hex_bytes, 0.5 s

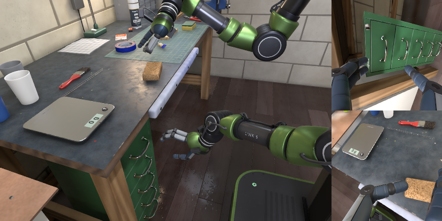R -95 272 680, -60 78 -18, -16 11 98, 59, tips 0 27 116, 12 103 128, -12 103 128. L -22 595 583, -85 43 32, 40 90 -15, 81, tips 0 49 145, 12 -49 146, -12 -49 146. Camera 691, -4 59 81, 100 7 0

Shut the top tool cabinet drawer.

8058028068008008008778008008008008008008008008008098027F28008008005C7800800800800800800800800800
